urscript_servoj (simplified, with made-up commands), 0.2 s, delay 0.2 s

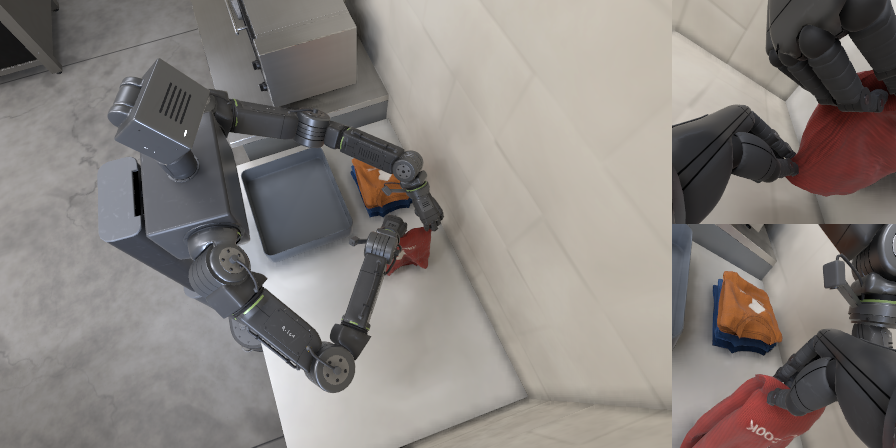R joints 44 52 -59 114 58 -52 1, 488 -125 193, 11 3 -99, 59 80 9, 3, tips 12 26 105, 17 43 106, 2 42 105, -11 40 103, -23 40 92. L joints 61 0 -63 54 78 -49 -50, 600 -136 191, 20 -17 -97, -11 98 -19, 0, tips 11 -32 105, 16 -44 106, 2 -44 106, -11 -38 102, -23 -40 91. Torso joints 837. Base. Camera 278 -487 1208, 6 39 -92, 96 -27 -5
right: servoj([0.7666, 0.8995, -1.0318, 1.9965, 1.0047, -0.9079, 0.0205])
right: rq_move(245)
right: set_thumb([0.012, 0.026, 0.105])
right: set_index([0.017, 0.043, 0.106])
right: set_middle([0.002, 0.042, 0.105])
right: set_ring([-0.011, 0.040, 0.103])
right: set_little([-0.023, 0.040, 0.092])
left: servoj([1.0595, 0.0014, -1.1042, 0.9350, 1.3668, -0.8507, -0.8801])
left: rq_move(255)
left: set_thumb([0.011, -0.032, 0.105])
left: set_index([0.016, -0.044, 0.106])
left: set_middle([0.002, -0.044, 0.106])
left: set_ring([-0.011, -0.038, 0.102])
left: set_little([-0.023, -0.040, 0.091])
set_torso([0.837])
set_base([0.000, 0.000, 0.0000])

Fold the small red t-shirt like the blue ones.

right: servoj([0.8600, 0.7864, -1.0382, 1.9313, 1.0493, -0.9851, -0.0141])
right: rq_move(255)
right: set_thumb([0.015, 0.054, 0.094])
right: set_index([0.016, 0.029, 0.099])
right: set_middle([0.004, 0.034, 0.101])
right: set_ring([-0.010, 0.038, 0.102])
right: set_little([-0.024, 0.041, 0.092])
left: servoj([1.0934, 0.0954, -1.0837, 1.0037, 1.3792, -0.8865, -0.8292])
left: set_thumb([0.015, -0.060, 0.093])
left: set_index([0.016, -0.030, 0.100])
left: set_middle([0.003, -0.036, 0.102])
set_base([0.000, 0.000, 0.0002])
